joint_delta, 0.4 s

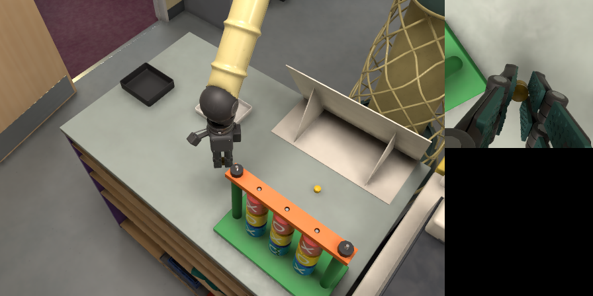R joints 111 19 10 69 -23 -45 60, 905 -374 139, -1 0 -100, -83 -56 0, 15. Torso joints 820. Camera 1402 -38 1045, -48 -32 -82, -52 85 -3

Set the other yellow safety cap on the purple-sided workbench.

R439481478497535568621485 T499
